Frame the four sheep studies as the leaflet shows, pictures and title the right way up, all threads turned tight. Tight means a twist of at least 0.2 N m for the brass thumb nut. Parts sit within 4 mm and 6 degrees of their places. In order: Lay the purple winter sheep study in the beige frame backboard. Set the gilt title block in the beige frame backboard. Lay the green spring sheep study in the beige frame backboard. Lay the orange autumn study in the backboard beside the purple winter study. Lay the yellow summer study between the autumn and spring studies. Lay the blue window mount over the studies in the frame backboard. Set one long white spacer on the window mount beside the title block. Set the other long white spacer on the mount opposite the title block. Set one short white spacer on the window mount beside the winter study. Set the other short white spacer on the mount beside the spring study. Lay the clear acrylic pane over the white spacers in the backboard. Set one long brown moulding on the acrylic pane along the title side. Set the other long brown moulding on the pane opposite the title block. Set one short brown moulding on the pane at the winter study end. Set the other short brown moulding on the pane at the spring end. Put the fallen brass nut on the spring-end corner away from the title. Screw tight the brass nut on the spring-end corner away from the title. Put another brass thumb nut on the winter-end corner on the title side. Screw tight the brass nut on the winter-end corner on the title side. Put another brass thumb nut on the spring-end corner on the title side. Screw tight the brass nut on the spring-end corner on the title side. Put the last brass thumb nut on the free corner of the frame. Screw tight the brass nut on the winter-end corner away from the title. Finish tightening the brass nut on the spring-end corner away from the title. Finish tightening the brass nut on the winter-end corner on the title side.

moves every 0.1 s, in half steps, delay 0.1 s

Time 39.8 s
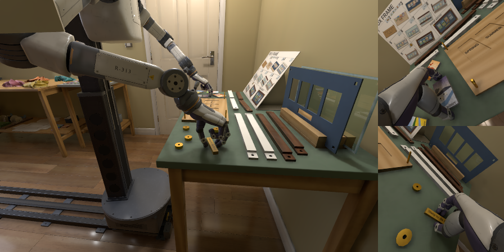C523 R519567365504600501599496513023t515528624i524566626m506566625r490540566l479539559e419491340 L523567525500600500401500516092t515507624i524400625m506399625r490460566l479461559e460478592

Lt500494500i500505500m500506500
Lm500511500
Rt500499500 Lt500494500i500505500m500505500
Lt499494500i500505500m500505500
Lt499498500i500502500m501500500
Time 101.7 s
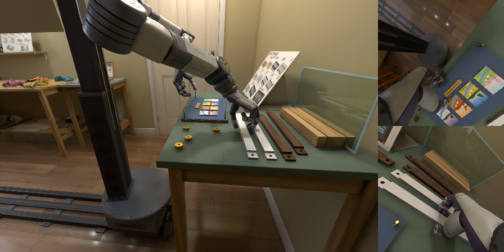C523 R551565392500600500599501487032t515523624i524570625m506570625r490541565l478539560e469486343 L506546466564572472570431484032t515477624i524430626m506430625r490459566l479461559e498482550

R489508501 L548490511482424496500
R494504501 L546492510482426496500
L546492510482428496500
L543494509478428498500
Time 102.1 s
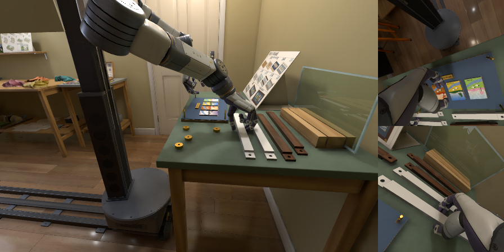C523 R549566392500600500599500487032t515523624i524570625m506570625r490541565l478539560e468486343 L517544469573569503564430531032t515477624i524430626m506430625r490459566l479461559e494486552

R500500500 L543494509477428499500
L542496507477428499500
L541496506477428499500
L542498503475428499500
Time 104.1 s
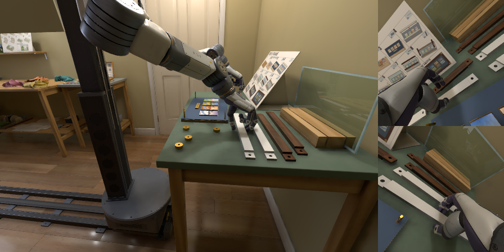C523 R549566392500600500599500487032t515523624i524570625m506570625r490541565l478539560e468486343 L561554474499600501401499515032t515477624i524430626m506430625r490459566l479461559e476512534

L503510501
L500500500
hold
Rt500505500i500496500m500495500 L500502500
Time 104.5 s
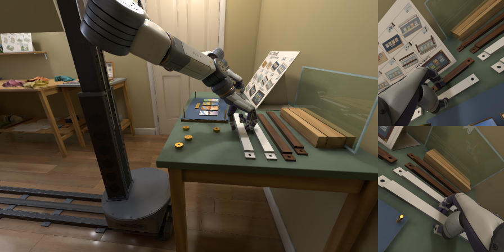C523 R549566392500600500599500487032t515523624i524570625m506570625r490541565l478539560e468486343 L562556475500600500401500513032t515477624i524430626m506430625r490459566l479461559e475513532

L500514500500502500500
Rm500495500 L500526500
Rt500504500i500496500m500496499 L500532500502502499500
Rt500506499i500498500 L500530500
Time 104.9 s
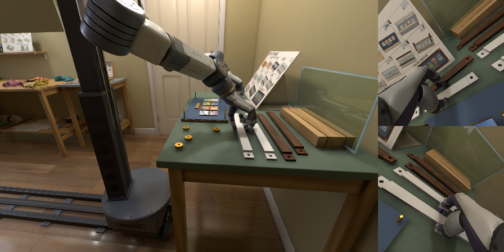C523 R549566392500600500599500487024t515527624i524567625m506566626r490541565l478539560e468486343 L562560475500600500401500514032t515477624i524430626m506430625r490459566l479461559e474514532

Rt502522492i499490497m500489495r500500498l501500498 L499524498
Rt504535485i498484494m499483492r500500497 L499516498
Rt503532487i498485495l501500497 L502508499
Rt503530488m499483493r500500497 L504504500
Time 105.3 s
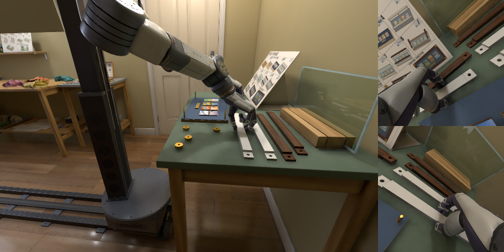C523 R549566392500600500599500487020t516530624i524565625m506565625r490541563l479539558e468486343 L562565474500600500401500514032t515477624i524430626m506430625r490459566l479461559e473514531

Rt503528489m500484494r500500497l501500498 L506502499
R500496500t502525490i498487496m500486494l501500498 L508502498
R500474500t502523492i498489497m500488495r500500497l500500498 L509500500
R500450500t501521493i498490497m499489496l500500498 L509500500
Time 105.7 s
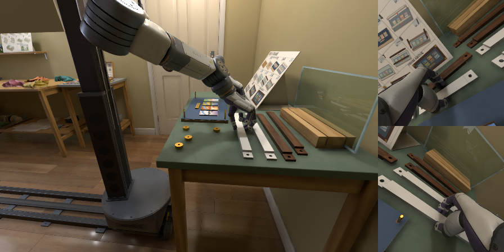C523 R549566392499600500599501487020t516530624i524565625m507565625r490540560l479539555e468486343 L564565474500600500401500514032t515477624i524430626m506430625r490459566l479461559e474514530

R500432500t501519494i499491497m499490496r500501497l500500498 L509500500
R497424504t501517494l500501498 L506498499
R490424516t501517495i499492498m500491497r500501498l500501498e503468485 L504498500
R477436534t501516495r500501498e507478492 L504500498
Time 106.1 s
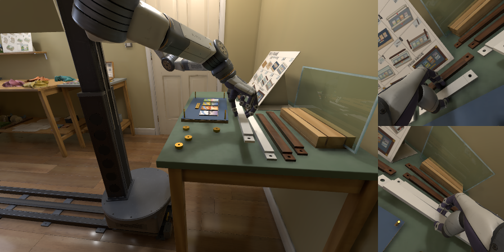C523 R549551393500600500599500487021t516529624i524565625m506565625r490541557l479540553e467481339 L565565474500600500401500514032t515477624i524430626m506430625r490459566l479461559e475513529

R462460558t501518494m500490496l500501499 L504500498
R450486578500502500500
R445498589 L498502501
R443502590
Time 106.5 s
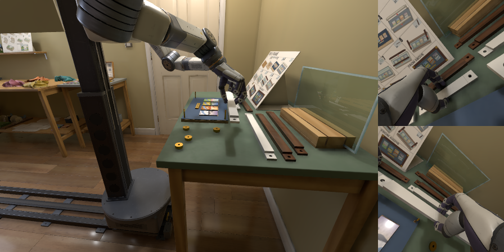C523 R540544406500600500599500486021t516529624i523566625m507565625r490542556l478541551e469481340 L566565474501600500401500514032t515477624i524430626m506430625r490459566l479461559e476513529

R444502588t501519494i499491497r499501500 L495504503
R444502588500502500500e524548551 L494504501
R442502588 L491504500
R445502589 L491504500
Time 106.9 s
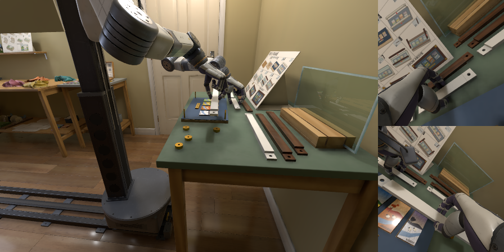C523 R528544425501600500599499485021t516529624i524565625m507565625r490543556l478541551e472491349 L564566474501600500401500514032t515477624i524430626m506430625r490459566l479461559e475514529

R443502590499502503500 L490506503
R444502588 L490506503
R442502588t501520493i499490497m499489495e515548582
R444502588e513544586
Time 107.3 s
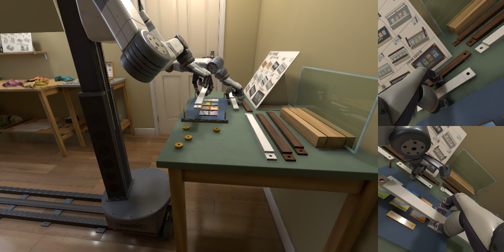C523 R516545445500600500599500484021t516529624i524565625m507565625r489543556l478541551e476504364 L562567474501600500401500514032t515477624i524430626m506430625r490459566l479461559e473515530

R446502587500502500500e507542588
R448508579t501521493e498538584
R465518554e494524555
R483528524
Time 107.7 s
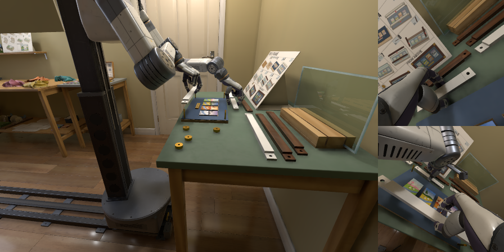C523 R505546462500600500599500483021t516529624i524565625m506565625r489543556l478541551e477512383 L562567474500600500401500514032t515477624i524430626m506430625r490459566l479461559e473515530

R495522507m500489496
R498510501
hold
hold
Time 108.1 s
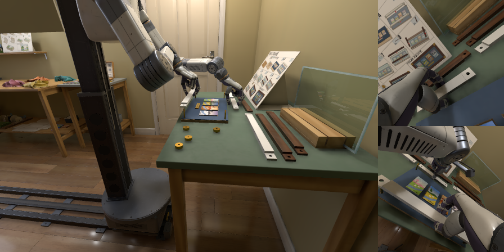C523 R504549464500600500598500483021t515529624i524565625m507565625r489543556l478541551e476514386 L563567474501600500401500514032t515477624i524430626m506430625r490459566l479461559e473515530

hold
R500500500t502520494i498491498m499489496
R500502500
R501510502498500501500
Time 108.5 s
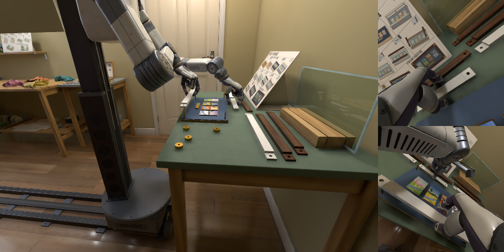C523 R504550464500600500599500483021t516529624i524565625m506565625r489543556l478541551e476514386 L563567474501600500401500514032t515477624i524430626m506430625r490459566l479461559e473515530

R500518504t501518494m499490496
R499520503497500499500i499491497
R500518500t501516495i499492498m500491497
R500514500
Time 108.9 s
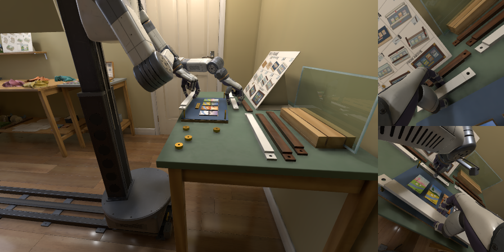C523 R504553465500600499599500483021t516529624i523565625m505565625r489543556l478541551e475515386 L562567474501600500401500514032t515477624i524430626m506430625r490459566l479461559e473515530

Rt501519494m500491497
Rt501521493i499491497m500490496
hold
hold
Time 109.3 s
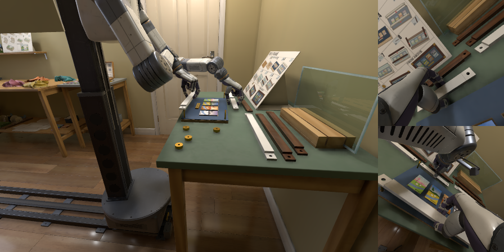C523 R504553465500600499598499483020t515529624i523565625m506564625r489543556l478541551e475515387 L562567474501600500401501514032t515477624i524430626m506430625r490459566l479461559e473514530

Rt502523492i499490497
R499510498t502524492i499489497m499489496
R499502498499498503500
R499496498499496503500
R500490500
R500484500500496500500t501522493i499489497m500489496
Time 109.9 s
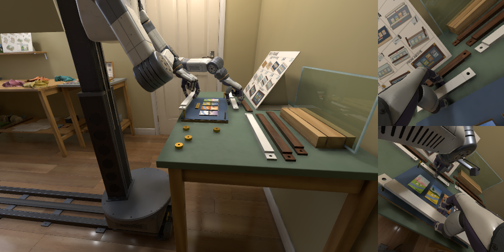C523 R504553464499600499599501484020t516530624i523565625m506565625r489543556l478541551e475515386 L563567474501600500401500514032t515477624i524430626m506430625r490459566l479461559e473515530

R500486500t501520493i499490497m500490496
Rt501519494i499491497
Rt501517495i499492498m500491497
hold
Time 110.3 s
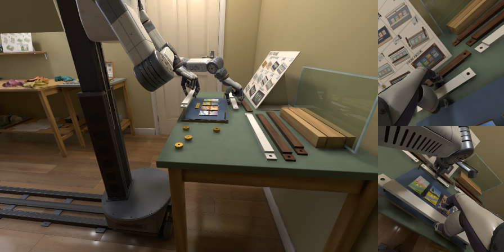C523 R503550464499600499599501486021t515529624i524565625m506565625r489543556l478541551e476514386 L562567474501600500401500514032t515477624i524430626m506430625r490459566l479461559e473515530

Rt501516495
Ri499493498m499492497
Rt500515496 Lt500495500i500507500m500505500
R500502500
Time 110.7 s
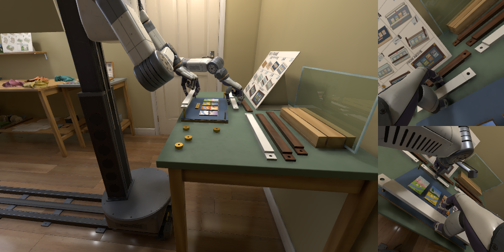C523 R504550464499600499599501486021t515529624i524565625m506565626r489543556l478541551e476514386 L563567474501600500401500514032t515477624i524430626m506430625r490459566l479461559e473515530

R500506500497502499500 Lt500495500m500505500
Rt501516495 Lt500499500m500501500
Lt501487497i499507498m500505498r500500498l500499499
Lt502476492i498513495m499510495r500500497l500500498
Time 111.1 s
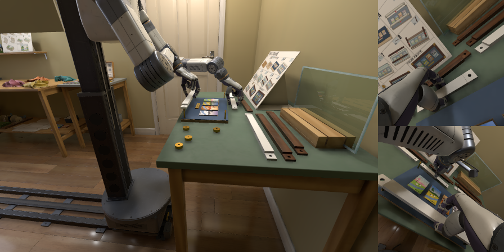C523 R504551464499600497599500485021t515529624i523565625m506565626r489543556l478541551e476515387 L563567474501600500401500514024t515474625i524435626m506434626r490459566l479461559e473515530

Lt503475491i498514495m499511495l501500497
Lt503477492r500500497l501499497
Lt503479493i498513496r500500497l501499497
Lm500510497
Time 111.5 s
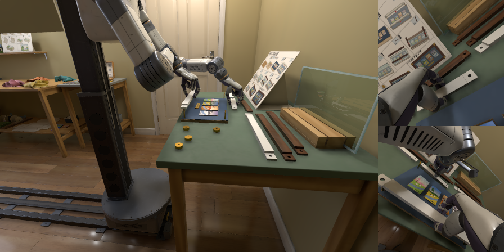C523 R504551464500600497599500485021t515529624i523565625m506565626r489543556l478541551e476515387 L563567474501600500401500514021t515471624i524436625m506435625r490460563l479461556e473515530

L500496500t503481494i498512497m500509497r500500497l500500498
L500474500t502482495i498511497l500500498
L500450500t502484495i498510497m500507497r500499497l500500498e510492515
R500500500 L500432500t502486496i498509497m500506498r500499497l500499498
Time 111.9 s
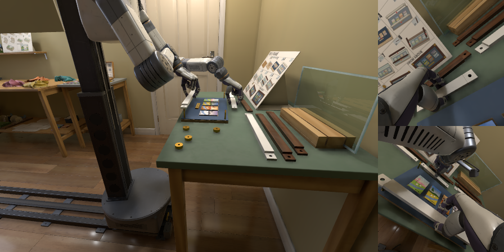C523 R504551464500600497599500485021t515529624i523565625m506565626r489543556l478541551e476515387 L562565474501600500401500514021t515472624i524436626m506435625r490460559l479460553e473514531

L499426503500502500500t502488497i499508498
L494426514500514500500m500505498r499499498
L485434528499526503500l500499499
L476458546499538503500t501488497i499507498r500499499
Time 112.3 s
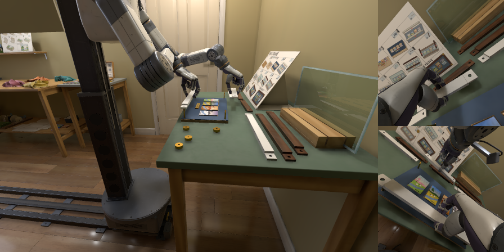C523 R504551464500600498599500485021t515529624i523565625m506565626r489543556l478541551e476515387 L562550476501600500402501518022t515472624i524436626m506435625r490458557l479459551e476512535

L472480559500548500500t501489497m500504499r500499499
L470496565500554500500
L470502565498556501500
L470502565499556503500
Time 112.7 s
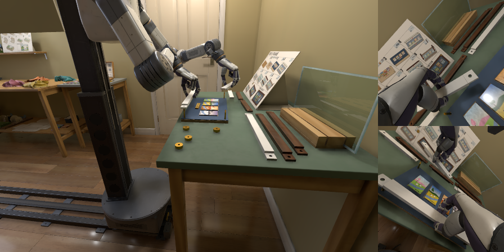C523 R504551464500600497599500485021t515529624i523565625m506565626r489543556l478541551e476515387 L556544487501600501413501549022t515472624i524436626m507435625r490457556l478458551e473508552

L470502565501556502500m499505498
L470502565500556500500t502488497
L468504564498554501500
L469502566499554503500
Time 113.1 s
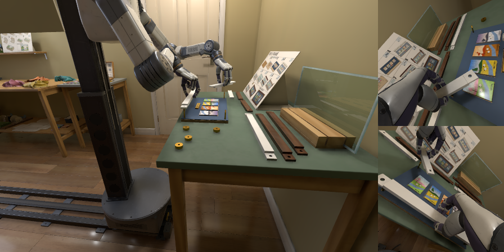C523 R504551464500600497599500485021t515529624i523565625m506565626r489543556l478541551e476515387 L550544500501600501440500580022t515472624i524436626m506435625r490457556l478458551e470501567

L470502565499554503500t502487497
L472502564498554501500i499508498
L470502565498556501500
L470502565500554500500
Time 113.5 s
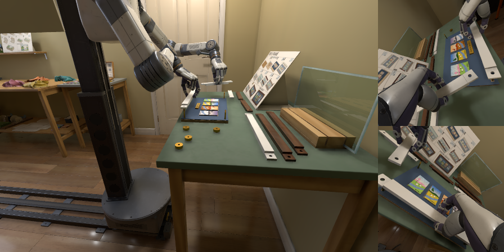C523 R504551464500600497599500485021t515529624i523565625m506565626r489543556l478541551e476515387 L543544514501600500476500597022t515472624i524436626m506435625r490457556l478458551e468495575

L472504559501552502500t501488497
L478512545501540502500i498507498
L486518530501526502500m500504499
L494514514501512502500t502489498
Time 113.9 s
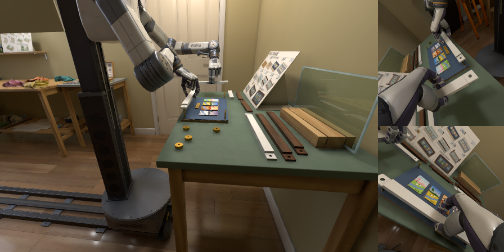C523 R504551464500600497599500485021t515529624i523565625m506565626r489543556l478541551e476515387 L538545526501600500512500599022t515472624i524436626m506435625r490457556l478458551e469492578

hold
hold
Lt501490498i499506498
L498500501500500500500t501492498m500503499
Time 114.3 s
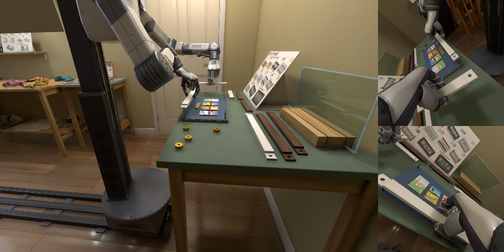C523 R504551464500600497599500485021t515529624i523565625m506565626r489543556l478541551e476515387 L537547528500600500517500598022t515473625i524436626m506435625r490457556l478458551e469492577

Lt501493498i500505498m500502499r500500501l500500501
hold
Lt501491498
Lt501488497i499506499m500504499
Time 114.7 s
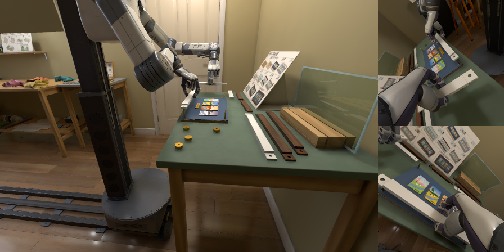C523 R504551464500600497599500485021t515529624i523565625m506565626r489543556l478541551e476515387 L537547528500600500517500598022t515473624i524437625m506435625r490457556l478458551e469492578

Lt502484496i498508498m500506498
Li498509498
Lt502486496r500499499
R500504500 Lt502487496i499508497l501500499
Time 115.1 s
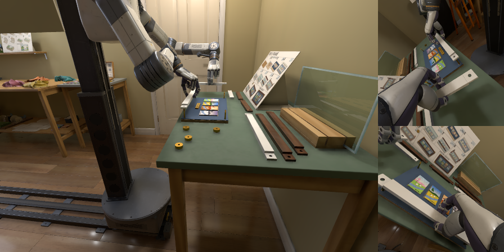C523 R504551464500600497599500485021t515529624i523565625m506565626r489543556l478541551e476515387 L537547528500600500517500598021t515472624i524436626m507435625r490457557l478458552e469492578

R500508500 Lt501488497i499508498m499505498
R500514500e503498501 Lt501489497i499507498
R500516500 Lt502488497
R500512500
